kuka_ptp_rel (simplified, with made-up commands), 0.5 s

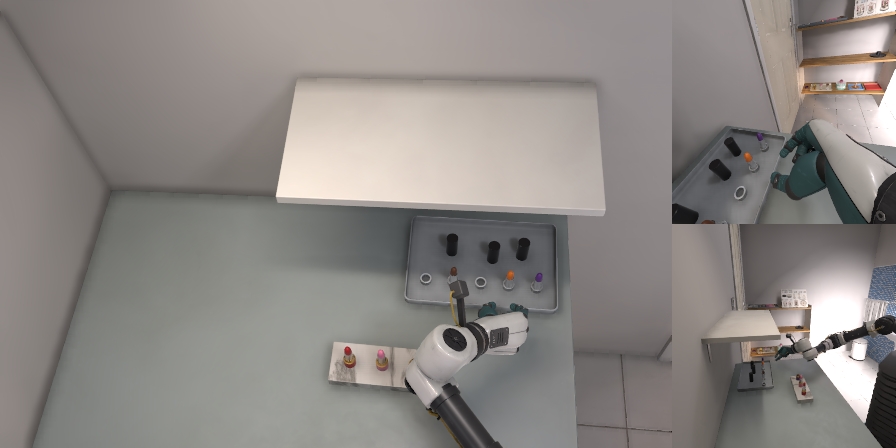R joints 7 58 99 3 -89 144, 447 -656 96, 60 -38 -71, -54 -84 0, 13, tips 15 27 125, 15 67 125, 7 43 75, -10 40 66, -21 39 60. Torso joints 241. Base. Camera -42 -217 1438, 51 -15 -85, -43 -90 -10

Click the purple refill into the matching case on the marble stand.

PTP_REL {A1 11.75, A2 -4.95, A3 -21.26, A4 -5.52, A5 11.82, A6 -5.99}
GRIP(13.2)
